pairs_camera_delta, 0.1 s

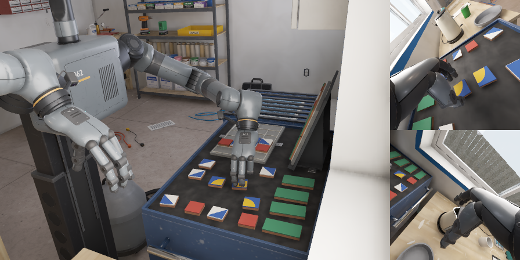R -180 77 638, 7 90 42, 89 13 -43, 96, tips 17 -13 122, 29 106 123, 6 107 125, -18 107 121. L 136 136 1009, 8 91 41, 24 -42 88, 54, tips 17 -11 123, 27 -82 125, 6 -82 124, -13 -40 66. Base. Camera 597, -7 -90 -42

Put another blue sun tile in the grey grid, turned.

R: position x=+0 y=+0 z=+0 thumb thumb_x=+0 thumb_y=+0 thumb_z=+0 | L: position x=+1 y=+6 z=+3 rotation rx=+0.0 ry=-0.5 rz=-0.2 grip=+1 thumb thumb_x=+0 thumb_y=+1 thumb_z=+0 index index_x=+0 index_y=+0 index_z=+0 middle middle_x=+0 middle_y=+0 middle_z=+0 ring ring_x=+0 ring_y=+0 ring_z=+0 | base forward=+0 left=+0 turn_left=+0.0
